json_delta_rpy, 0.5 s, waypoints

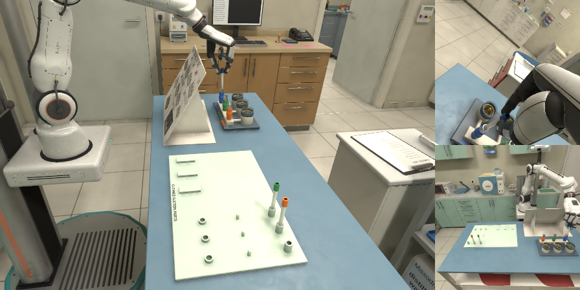R 665 255 185, 11 -4 -99, 99 2 11, 2, tips 21 49 177, 23 82 178, 9 64 89, -14 61 79, -31 59 73. Base. Camera 440 -939 541, 15 84 -52, 99 -16 4

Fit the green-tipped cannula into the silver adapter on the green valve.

{"arm": {"position": {"x": 0.1, "y": 0.0, "z": -0.1}, "rotation": {"roll": 0.0, "pitch": -0.1, "yaw": 0.0}, "grip": 0.07, "thumb": {"thumb_x": 0.0, "thumb_y": -5.3, "thumb_z": 0.0}, "index": {"index_x": -1.0, "index_y": 6.5, "index_z": 0.0}, "middle": {"middle_x": -0.5, "middle_y": -1.9, "middle_z": 9.0}, "ring": {"ring_x": 0.1, "ring_y": -3.1, "ring_z": 8.1}, "little": {"little_x": 0.4, "little_y": -2.7, "little_z": 7.1}}, "base": {"forward": 0.0, "left": -0.1, "turn_left": 0.0}}
